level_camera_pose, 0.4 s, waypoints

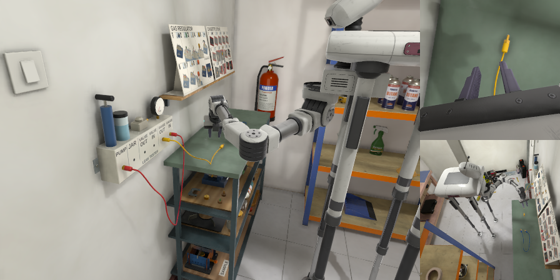R 28 491 1271, -3 87 50, 100 0 5, 35. Base. Camera 1392, 0 38 93, 100 -1 0
R507623568497587550600500505035 B500500500

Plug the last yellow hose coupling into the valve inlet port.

R516636581510587549598500480035
